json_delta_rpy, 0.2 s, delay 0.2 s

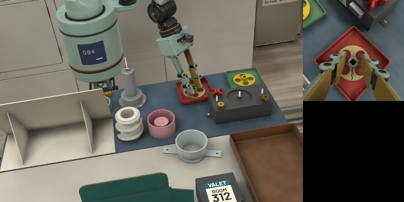R 523 416 39, 31 26 -91, 65 -76 0, 40. Camera 1817 169 1037, -78 4 -63, 13 99 -10

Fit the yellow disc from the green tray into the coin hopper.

{"arm": {"position": {"x": -1.8, "y": 14.9, "z": 24.3}, "rotation": {"roll": -1.7, "pitch": 0.7, "yaw": 3.5}, "grip": 0.25}}
